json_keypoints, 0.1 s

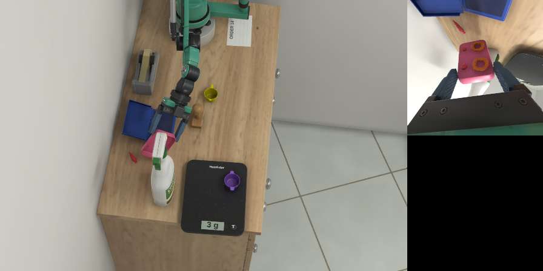R 446 -16 102, 73 -31 -61, -7 85 -51, 64. Camera 1365 193 1698, -50 -6 -86, -12 99 1
{"arm": {"points": [358.2, 21.1, 175.0, 448.7, -51.7, 123.3, 442.8, 20.2, 80.0]}}

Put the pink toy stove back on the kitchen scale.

{"arm": {"points": [350.7, 26.3, 175.4, 447.1, -38.9, 126.0, 432.6, 23.3, 79.2]}}
